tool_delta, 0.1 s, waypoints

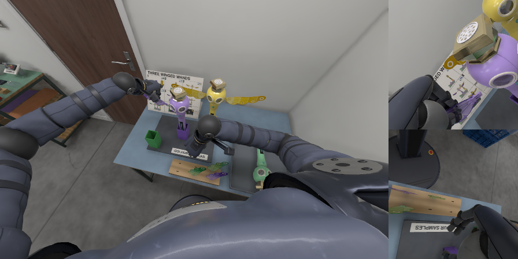R 29 549 260, 20 83 53, -64 52 -56, 35, tips 15 22 124, 23 72 126, 6 72 125, -10 40 66, -22 39 60. L -189 467 486, -8 98 17, -48 11 -87, 0, tips 16 -40 124, 21 -51 126, 3 -49 125, -12 -47 121, -27 -49 109. Base. Head -16 57. Camera 810, 0 84 54, 100 0 0

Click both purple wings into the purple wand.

R571495490462507463500t500500500i500500500m500499500r500500500l500500499 L500500500501500500501t503466482i497525487m501505498r501506497l500500500 B500500500 E501500
